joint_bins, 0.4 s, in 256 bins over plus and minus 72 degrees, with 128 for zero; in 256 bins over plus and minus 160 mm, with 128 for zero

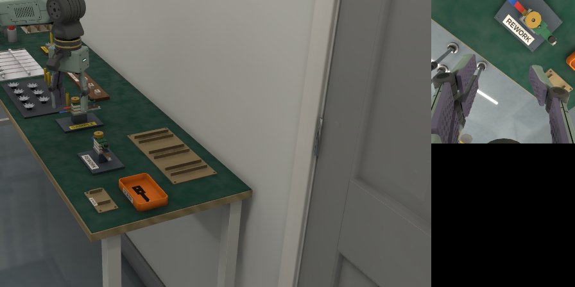R joints -55 109 60 117 58 105 73, 578 -60 185, 0 0 -100, 58 -81 0, 60. Torso joints 565. Camera -10 -1458 867, 53 71 -47, 82 -58 6

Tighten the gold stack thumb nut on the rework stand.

done
